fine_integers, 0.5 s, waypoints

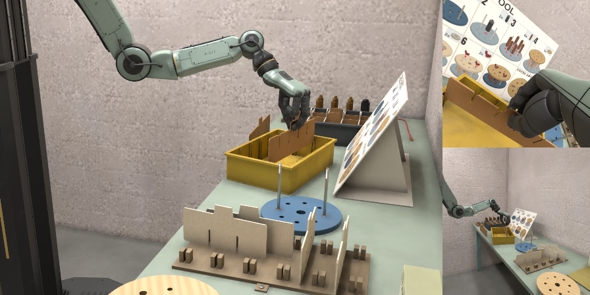R 728 -17 154, 6 -7 -100, 83 -55 9, 0, tips 19 45 148, 31 63 150, 7 64 149, -13 52 68. Base. Camera 568 -1422 541, -4 95 -31, 100 4 0
72823,-1728,15449,26926,14451,318,0,1942,4506,14797,3109,6315,14963,744,6352,14927,-1350,5156,6762,0,0,0

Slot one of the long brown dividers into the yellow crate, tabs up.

72822,-1704,13349,26989,14485,532,0,2023,5180,14566,2998,5996,14831,793,6036,14834,-1349,5166,6765,0,0,0
